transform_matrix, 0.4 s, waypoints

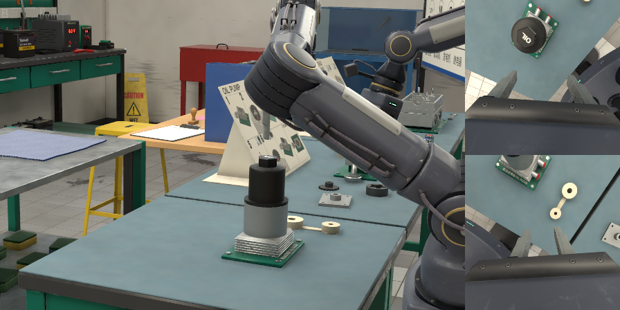R 357 -175 198, 24 23 -94, 69 -73 0, 41. L 419 50 256, 0 0 -100, -83 -56 0, 91. Camera -162 1374 514, 46 -86 -21, -88 -48 3
right matrix: 0.689 0.685 0.237 0.357 0.647 -0.728 0.226 -0.175 0.327 -0.002 -0.945 0.198; gripper: 0.041
left matrix: 0.556 -0.831 -0.001 0.419 -0.831 -0.556 0.001 0.050 -0.001 0.001 -1.000 0.256; gripper: 0.091

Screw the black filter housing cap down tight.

done
